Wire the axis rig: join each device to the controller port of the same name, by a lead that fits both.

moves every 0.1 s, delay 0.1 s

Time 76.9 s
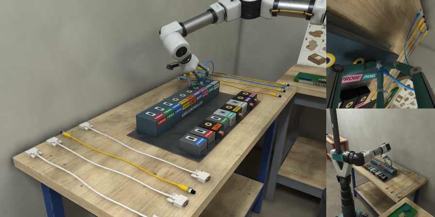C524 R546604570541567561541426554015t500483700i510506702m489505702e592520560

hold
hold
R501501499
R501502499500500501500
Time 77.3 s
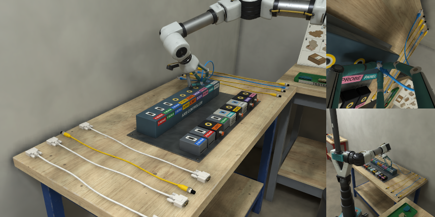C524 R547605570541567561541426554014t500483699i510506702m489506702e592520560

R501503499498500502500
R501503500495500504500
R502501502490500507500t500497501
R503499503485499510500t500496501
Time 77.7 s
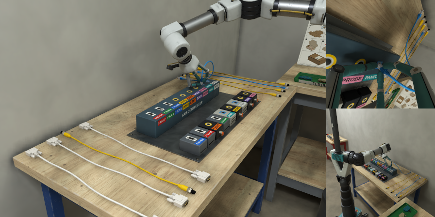C524 R546605570540569560542428554013t500486699i510507702m489506702e592520561

R504497504482499512500
R505497504480499514500
R505497504480499514500
R504497503479499515500
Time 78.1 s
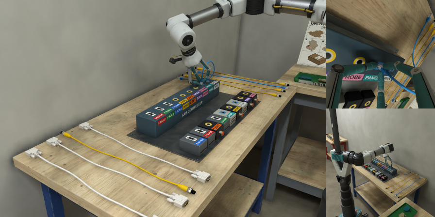C524 R547605570531582548549443566015t500484699i510507702m489507702e600517572

R504497504480499514500
R505497504479500515500
R505497505480500515500
R505497504480500515500
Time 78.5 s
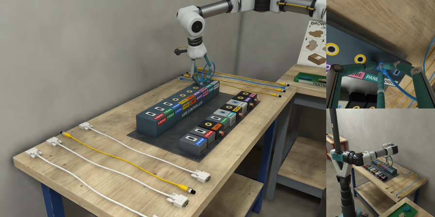C524 R547605570518594529555466576017t500482700i510507702m489507702e613516585

R505498504481499514500
R504499504482499513500
R503500503487499510500
R502502501491500506500
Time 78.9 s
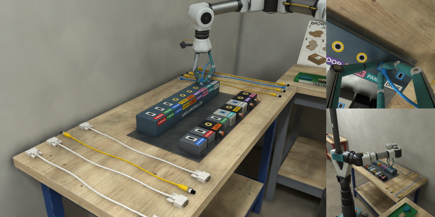C524 R547604570503600510558491581016t500482700i510507702m489507702e627519595

hold
R501503499498500501500
R501502499
hold
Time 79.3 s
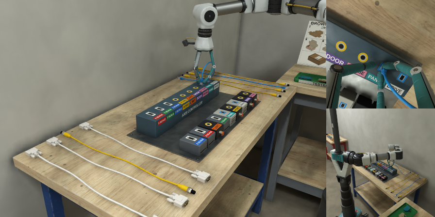C524 R547605570498600502559500581016t500482700i510506701m489507702e632520598

hold
hold
Ri494499499m506499499
Ri500500501m500500501
Rt500499500i501501500m499501500
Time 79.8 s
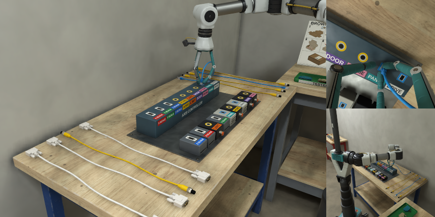C524 R547605571498600502559500581016t500482700i510506701m489506702e632520598

Rt500498500i501501499m499501499
Rt500497500i502501499m499501499
Rt500497500i502502500m498502500
Rt500497500i506504499m495504499
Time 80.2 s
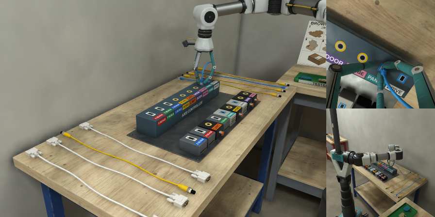C524 R547605571498600502558500581021t500479700i512507701m486507701e632521598

Rt500499500i505503499m496503499
Rt500502500m498501499
Rt500504500i500500499m500499499
Rm501499499
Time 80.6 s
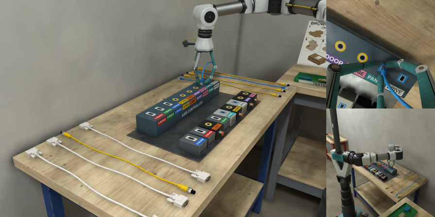C524 R547605571498600502558500581028t500479700i517510700m482510700e633521598

hold
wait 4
R501496498
R501493499
R501489499499499499500
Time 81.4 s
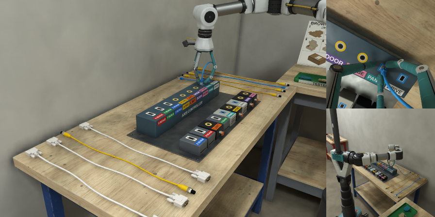C524 R547605571498600502558500581025t500481700i516510699m483509700e633521598

R501486499
R501484499
R502484499499499499500
R502485499
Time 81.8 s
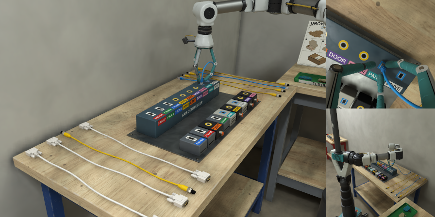C524 R547601571498600501558500582025t500481700i516510699m483509700e633520598

R502488500
R501492500500500499500
R501495499
hold
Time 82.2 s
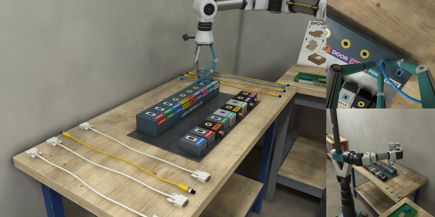C524 R548598571499600500557500582025t500481700i516510699m483509700e633519598

hold
hold
R501498499t500505500i496497500m505498500
R501498500
Rt500505500i496498500m505497500
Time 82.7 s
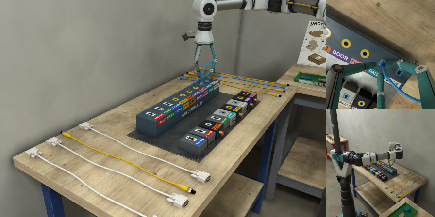C524 R548598571500600500557500582020t500484700i514508699m486508700e633518598

Rt500505500i496498500m504497500
Ri496498500m504498500
Rt500505498i495497498m506497498
Rt500512496i486492494m515492494
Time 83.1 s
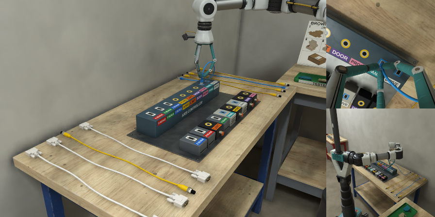C524 R548598571500600500557500582008t500490700i509505699m491505700e633518598

Rt500500501i500500501m500499500
R501500498t500496502m499501501
R501501498m499502501
R501504498e499500500
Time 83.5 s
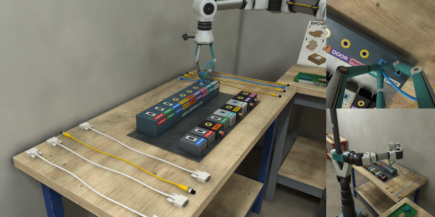C524 R548598571500600500557500582005t500492699i508504699m492504699e633518598

R500506498e499499500
R500508498e499501499
R500510498
R501514499i499501500
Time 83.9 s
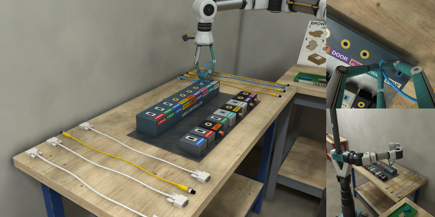C524 R547599571499600500557500582006t500491700i509505699m492505699e632518598

R501516499
R501518500i499501501
R501519500
Rm499500502
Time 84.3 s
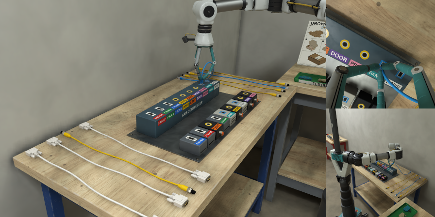C524 R547601571499600501558500582005t500491700i507505698m492505698e632518598

hold
Ri501501503
Rm499500503
hold
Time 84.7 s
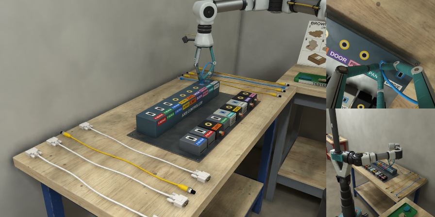C524 R547601571499600501558500582005t500491700i507505698m492505698e632519598

Rm499500503
Ri502501503m499500503
hold
Rt500496500i506503503m495502503
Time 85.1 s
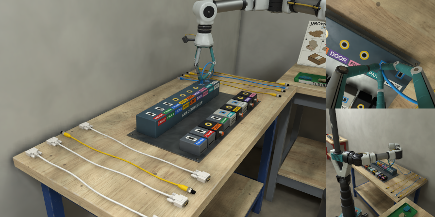C524 R547601571499600501558500582005t500491700i507504699m492505699e632519598

R501511499t500490500i512507503m489506503
R501507499t500488500i518510503m484509503
R501504499i520511504m481510504
R501500499i508504500m481509505
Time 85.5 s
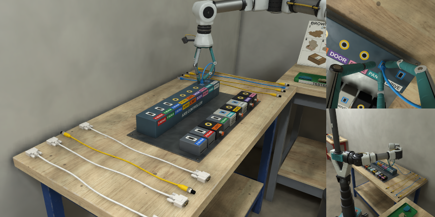C524 R547601571499600501557500582025t500479700i520512701m489507697e632519598

R503499499i497498498m481509505
Rm501499499
R502494498i496498499m508496498
R501494498
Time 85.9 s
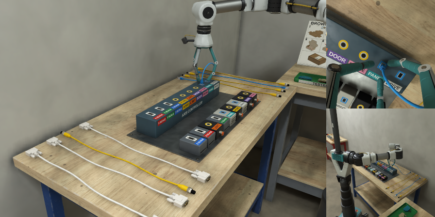C524 R547601571500600500557500582038t500478700i521512700m474514701e632519598

R501490499m504498499
R501485499m502499499
R502483499
R502484499
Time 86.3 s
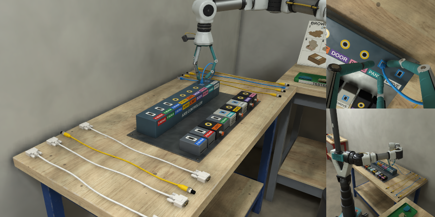C524 R547599571500600500557500582032t500478700i520512700m480511700e632518598

hold
R501493499
hold
hold
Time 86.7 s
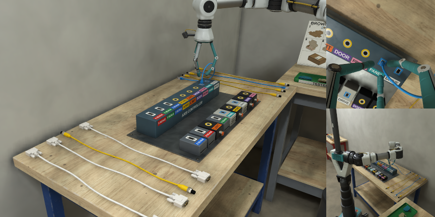C524 R547595571500600500557500582032t500478700i520512700m480511699e633517598

hold
Rt500501500i499499500
Rt500502500i498499500m502500500
R501498499t500509498i489493497m511494497
R501495499t500502500i498499500m502499500
R501490499t500505499i494496499m505497499
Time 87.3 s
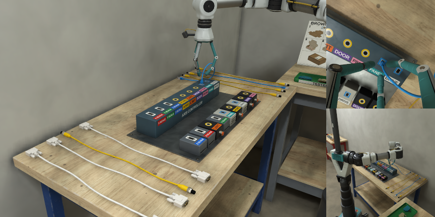C524 R547595571500600500557500582024t500481699i516509699m484509699e633517598

R501481499t500497501i504502501m496502502
R501470499500499500500
R501455499499497501500
R501443499498494501500
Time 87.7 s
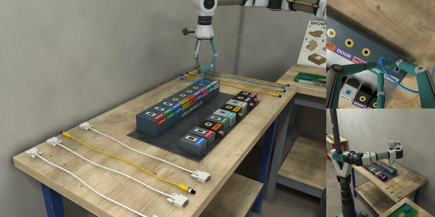C524 R547592571500600500557500582021t500483699i514508699m485509699e633516598

R502442499498493501500e504483499
R502447498498493501500e502483498
R502464498499495501500e502489499
Re500494499
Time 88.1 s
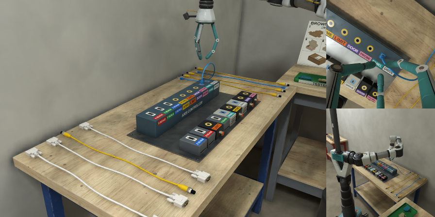C524 R548574571498600498552502585025t500481700i516509699m483509700e634510598

hold
hold
hold
hold
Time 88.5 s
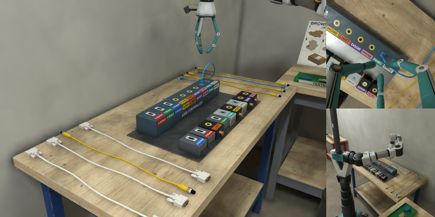C524 R548570571498600497550503587025t500481700i516509699m483509700e634509598

R501499507498503501500t500502500i498499500m503498499
R500500517496507502500t500507498i492496498m509495497
R500501535493515505500t500502499i498499499m503498499
R501502550490521507500t500499501i502501501m498501501
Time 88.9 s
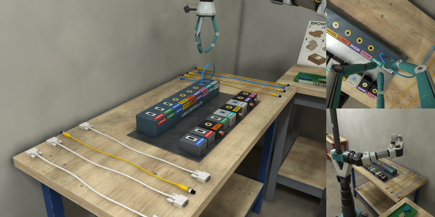C524 R547570573497600495553506585014t500486698i511507698m489506698e635509598

R501503561489526510500
R501503567488529512500
R501504569489530513500m499501500
R502504569490530514500
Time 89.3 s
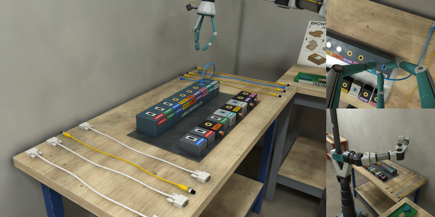C524 R546571592484598486572521566021t500483700i515509700m486508699e645514603

R502504569491530515500e540515511
R503506567493530516500e539513509
R503513561494530517500
R504523553495530517500
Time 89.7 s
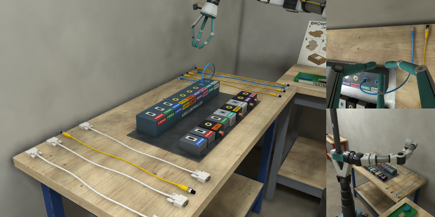C524 R545573613464592484584539537022t500483700i515509700m485509699e657519607

R504537543496530517500
R504549534497531517500
R504557528499531518500
R503560523501530518500
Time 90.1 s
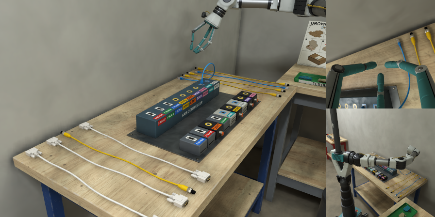C524 R544584628445583496583555507022t500483700i515509700m485509699e670524609

R501560519502529517500
R498559513503528516500
R496554507503525515500
R494549501504522514500
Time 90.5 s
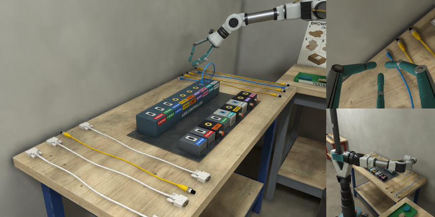C524 R544603637433573517571569483022t500483700i515509700m485509699e678528609

R493540498503518512500
R494532497503515509500
R495521498502511506500
hold
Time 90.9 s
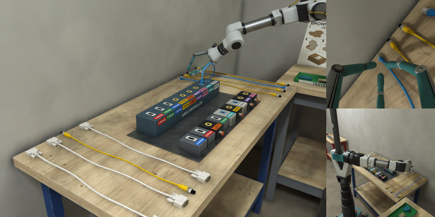C524 R541616638430563532557577473022t500483700i515509700m485509699e674530609

hold
hold
hold
hold
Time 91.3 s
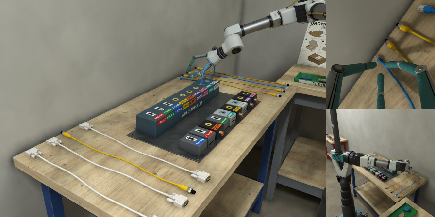C524 R541617638430562536555579472022t500483700i515509700m485509699e672531609

hold
R496500501
R489501504
R481504508
R475506511
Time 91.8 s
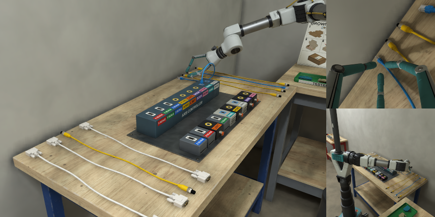C524 R539618639430562536555579472022t500483700i515509700m485509699e670531608

R475509511
R477512510
R484513507501500501500
R490512503
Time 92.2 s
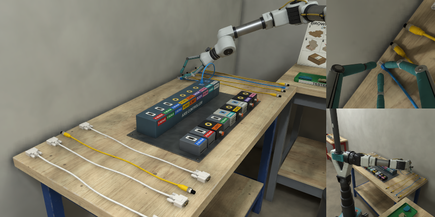C524 R532621643430562536555578471022t500483700i515509700m485509699e662533608

R495510500
R499507499
R500504498500500500500
hold
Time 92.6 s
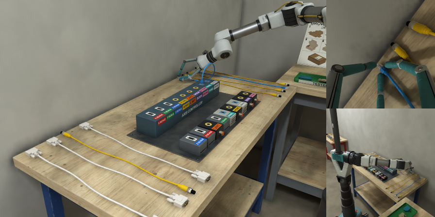C524 R529624644430561536554579472021t500483700i515508699m485508699e657534607

hold
Rm499502501
Ri500503500
Ri500504501
Ri490496501m510496501
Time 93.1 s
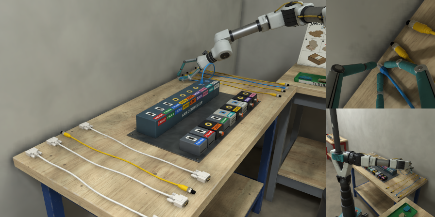C524 R529625644430561536554579472020t500483700i515507699m486507699e657535607

Ri488496501m511496501
Ri491498501m508497501
Ri496504501m505503501
Ri496505501
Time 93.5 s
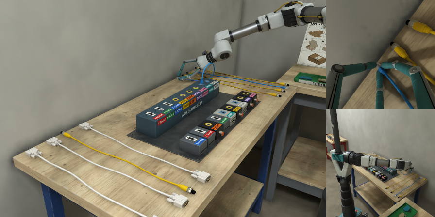C524 R529625644430561536555579472012t500483700i510503702m490503701e657535607

Ri497505500
hold
hold
hold
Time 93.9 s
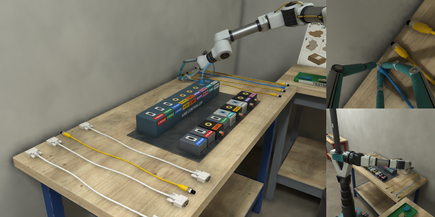C524 R529625644430561536554579472013t500483700i510504702m491504702e657535607

hold
R502495498499500499500
R502488498499500498500
R501479499498500496500
R500471499498500496500i496501499m505500499e502488501
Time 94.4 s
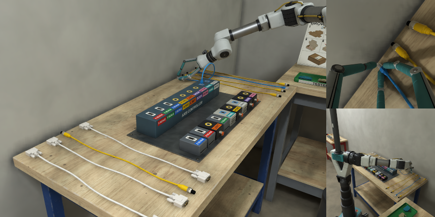C524 R529624644430562536555578471015t500483700i511508703m491506703e657534607

R500470498498500496500i495498499m504499499
R500473498498500496500
R501482497
Ri495498498m504500499
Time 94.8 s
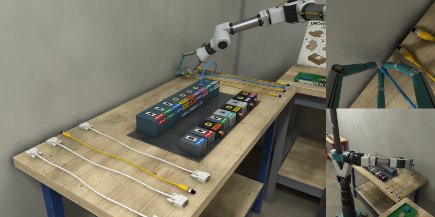C524 R529615644433566534559575470015t500483700i511507703m491506703e658531607

hold
hold
hold
hold
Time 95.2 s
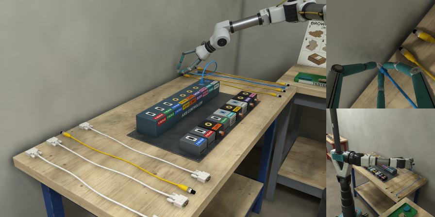C524 R529614644434567534560574469014t500483700i511507702m491506703e659530607

hold
hold
R502498497
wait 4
R502493490499500497500
R503486481497501494500
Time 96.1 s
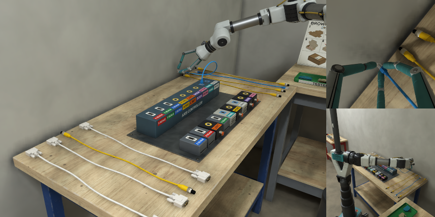C524 R529614644434567534559574469014t500483700i511507702m491506703e659530607

R505474465493502488500
R508464451490503482500
R510456440487503477500
R511452435486503474500
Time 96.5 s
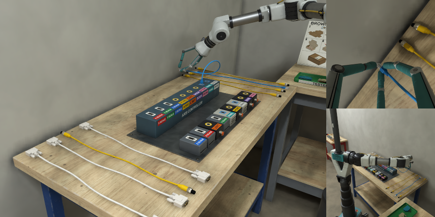C524 R530609636442575531566566464014t500483700i511506702m491506703e659527607

R512452432485503473500
R512453431484504474500
R513461429484504474500
R513471427484504475500
